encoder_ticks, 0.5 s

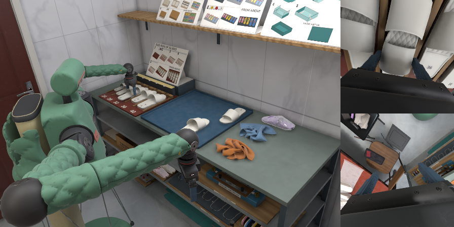R joints 21 114 -16 125 113 -83 26, 492 -551 275, 0 0 -100, 0 100 0, 110. L joints 86 109 -94 98 -90 82 18, 413 896 49, -1 0 -100, 49 -87 0, 83. Torso joints 591. Base. Camera 296 -1325 1043, 17 86 -49, 97 -23 -8
2291,3348,1867,3472,3330,1105,2343,110,3026,3286,980,3165,1026,2985,2257,83,591,0,0,2048

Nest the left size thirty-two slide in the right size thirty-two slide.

2294,3349,1865,3473,3330,1106,2342,110,3022,3271,982,3145,1028,2983,2252,98,591,0,0,2048
